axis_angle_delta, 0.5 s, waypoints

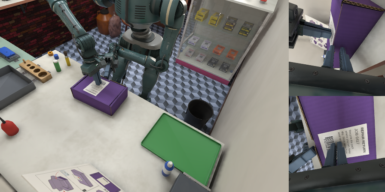R 473 24 885, 2 18 -98, 100 0 2, 4. L 400 20 864, 91 36 -19, -20 1 -98, 14. Base. Camera 949 467 1495, -62 -25 -74, -45 89 8

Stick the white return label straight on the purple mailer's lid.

right position: -2.8 0.0 -0.8; rotation: -0.14 0.98 0.10 1.1; gripper: 0.6
left position: 0.2 0.0 0.0; rotation: -0.56 0.78 0.29 0.1; gripper: 1.4
base: 0.0 0.0 0.0
